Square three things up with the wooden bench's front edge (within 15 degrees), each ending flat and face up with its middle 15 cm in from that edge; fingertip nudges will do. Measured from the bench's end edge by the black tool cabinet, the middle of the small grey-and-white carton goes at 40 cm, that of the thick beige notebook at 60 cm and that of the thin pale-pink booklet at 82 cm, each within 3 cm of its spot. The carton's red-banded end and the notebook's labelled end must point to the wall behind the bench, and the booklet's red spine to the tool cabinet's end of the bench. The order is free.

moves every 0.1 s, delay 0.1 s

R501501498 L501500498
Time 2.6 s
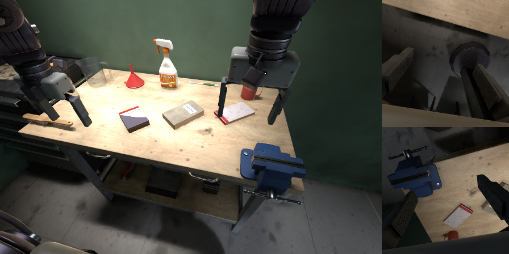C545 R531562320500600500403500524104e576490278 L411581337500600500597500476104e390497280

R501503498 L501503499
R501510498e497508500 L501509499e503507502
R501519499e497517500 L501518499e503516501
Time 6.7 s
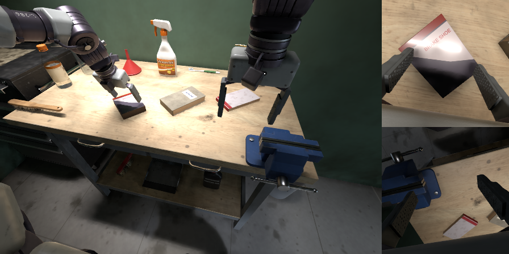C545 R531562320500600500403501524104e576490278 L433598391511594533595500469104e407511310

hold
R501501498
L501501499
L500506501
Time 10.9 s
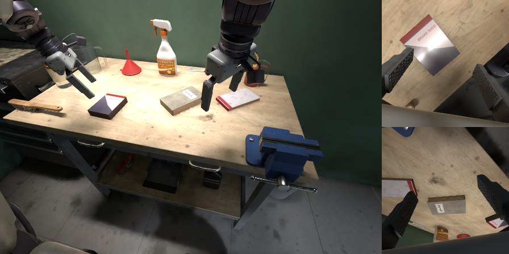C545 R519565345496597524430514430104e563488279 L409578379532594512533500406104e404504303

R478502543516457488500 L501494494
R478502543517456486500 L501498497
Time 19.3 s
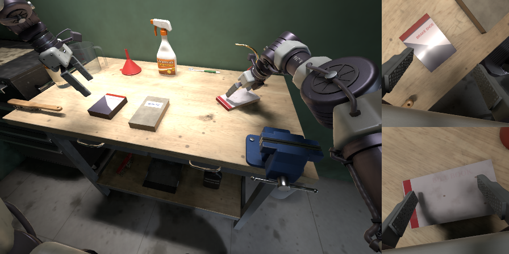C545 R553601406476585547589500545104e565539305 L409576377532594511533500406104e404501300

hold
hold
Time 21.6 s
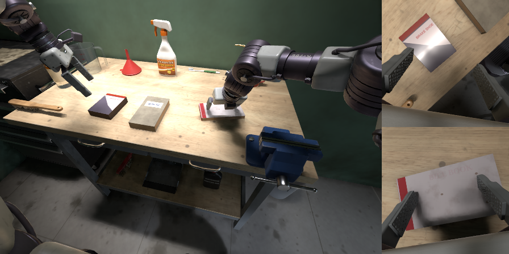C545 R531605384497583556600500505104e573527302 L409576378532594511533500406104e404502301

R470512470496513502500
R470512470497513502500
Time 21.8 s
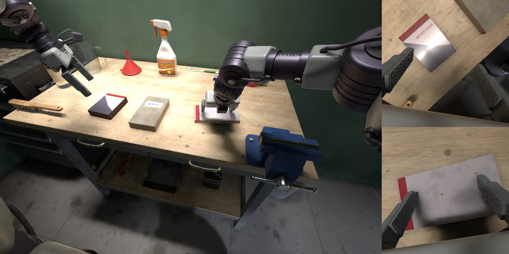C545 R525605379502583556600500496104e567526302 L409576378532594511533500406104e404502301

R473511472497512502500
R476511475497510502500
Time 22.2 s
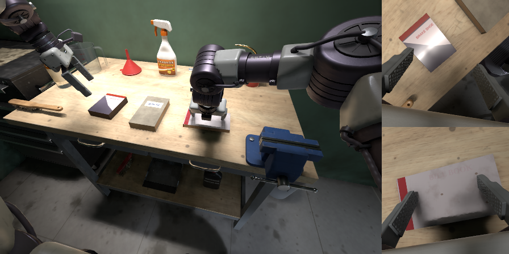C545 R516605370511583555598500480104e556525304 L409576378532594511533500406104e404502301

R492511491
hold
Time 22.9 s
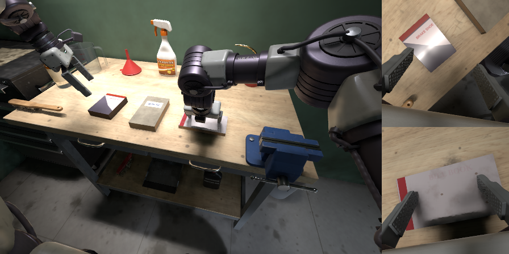C545 R513605367514583553597500475104e552525304 L409576378532594511533500406104e404502301

R497487492e495481493
R498472490e495468488 L500500498
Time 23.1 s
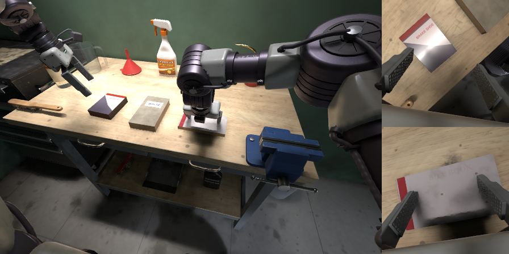C545 R512605366514585552597500475104e552524303 L409576378532594511533500406104e404501301

R498459485e495457482
R497455481e494455478
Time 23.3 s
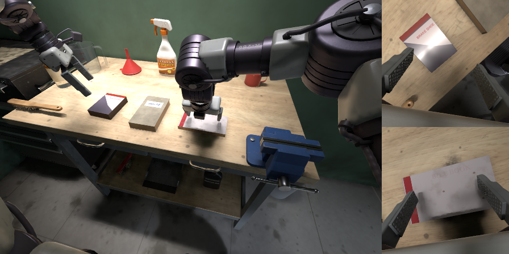C545 R512598364514585551597500475104e551518300 L409576377532594511533500406104e404501300

R497457480e493457476
R497462481500500500500e495466479
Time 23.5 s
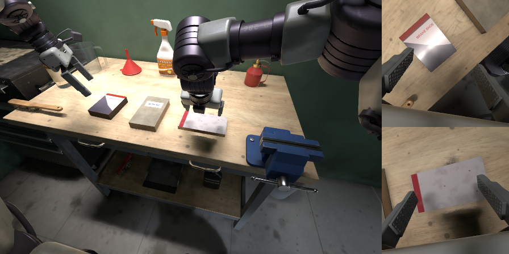C545 R511589360513585552597500475104e551509297 L409576378532594511533500406104e404501301

R497469484e497476483 L501501499
R498476486e496480485
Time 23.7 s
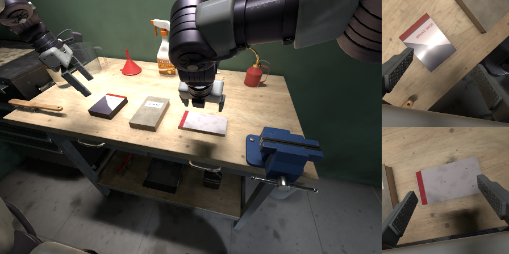C545 R511581357513585552597500475104e550502292 L409576378532594511533500406104e404501301

R499484490e495484487
R500490493e494487490
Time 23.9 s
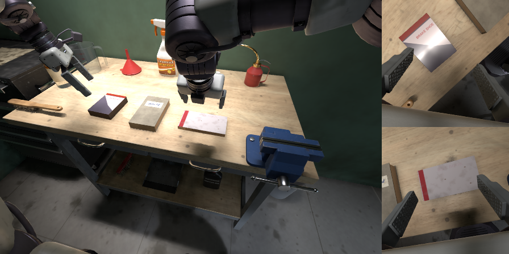C545 R510577355513585552597500475104e550498289 L409576378532594511533500406104e404501301

R500496496
hold
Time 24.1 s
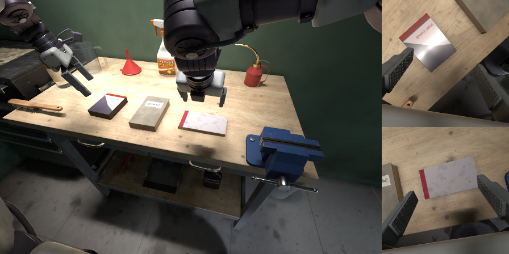C545 R510575354513585552597500475104e549495287 L409576378532594511533500406104e404501301

hold
hold
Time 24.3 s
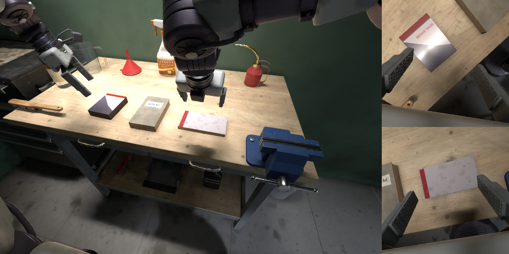C545 R510575354513585551597500475104e549495287 L409576378532594511533500406104e404501301

hold
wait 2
R501501500
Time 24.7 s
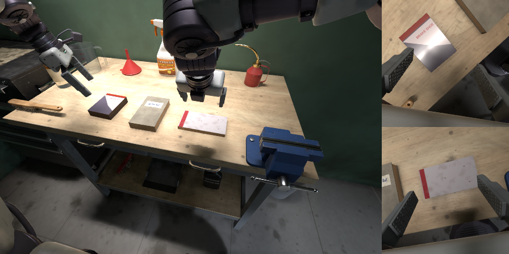C545 R510575354513585551597500475104e549495286 L409576378532594511533500406104e404501301

hold
hold
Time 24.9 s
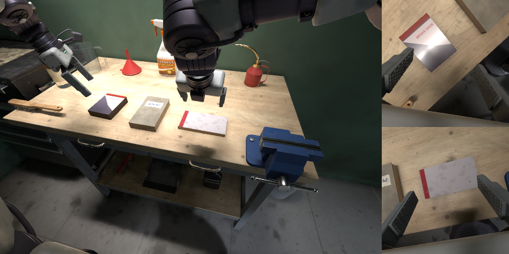C545 R510575354513585551597500475104e549495287 L409576378532594511533500406104e404501301

hold
hold
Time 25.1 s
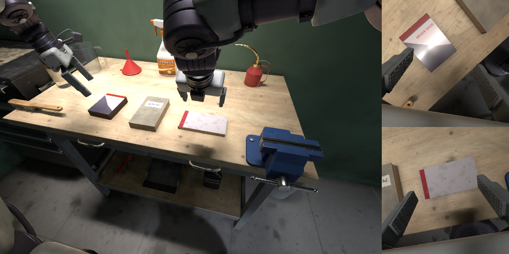C545 R510575354513585551597500475104e548495287 L409576378532594511533500406104e404501301

hold
hold
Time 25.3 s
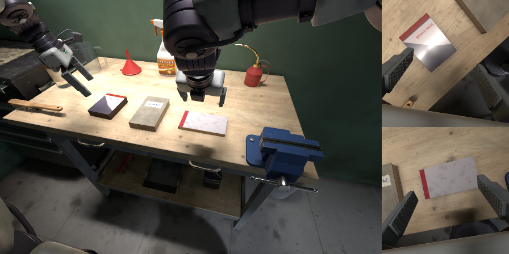C545 R510575354513585551597500475104e548495287 L409576378532594511533500406104e404501301

hold
hold
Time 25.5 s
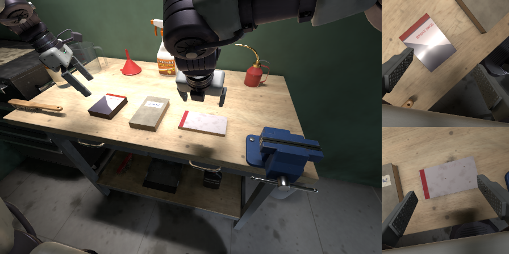C545 R510575354513585551597500475104e548495287 L409576378532594511533500406104e404501301

hold
hold
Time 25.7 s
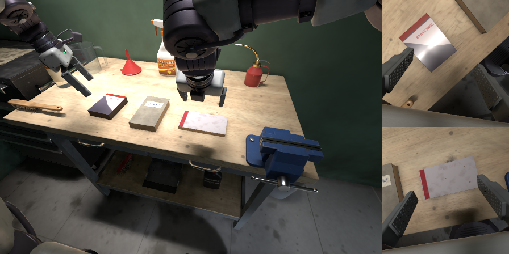C545 R510575354513585551597500475104e548495287 L409576378532594511533500406104e404501301

done
